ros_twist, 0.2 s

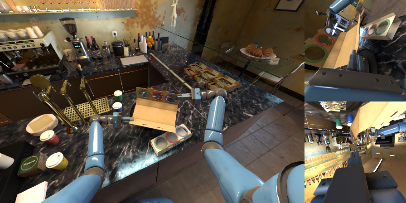R 633 -228 1245, 29 92 -28, -96 27 -9, 1. L 580 94 1111, 9 -98 -19, -32 15 -94, 1. Base. Head -5 43. Camera 113 -7 1716, 72 -6 -69, -8 -100 0

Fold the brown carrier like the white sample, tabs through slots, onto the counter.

right_twist: {linear: {x: -0.055, y: -0.009, z: -0.049}, angular: {x: -0.21, y: -0.68, z: -0.02}}
right_gripper: {position: 0.000}
left_twist: {linear: {x: -0.001, y: -0.031, z: -0.028}, angular: {x: 0.15, y: 0.52, z: 0.06}}
left_gripper: {position: 0.000}
cmd_vel: {linear: {x: 0.000, y: 0.000}, angular: {z: 0.00}}
head: {pan: 0.00, tilt: 0.00}
